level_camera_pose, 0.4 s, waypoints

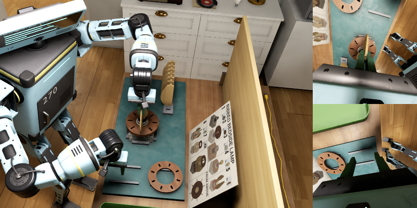R -116 1121 640, 1 100 1, -100 1 7, 56. L -15 1023 881, 0 100 1, -100 0 7, 5. Base. Camera 1282, 4 74 67, 100 -5 0
R471780410501600501400501507056 L496756470500600501400500507005 B500500500

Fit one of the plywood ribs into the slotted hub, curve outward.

L496758470500600500400500507000
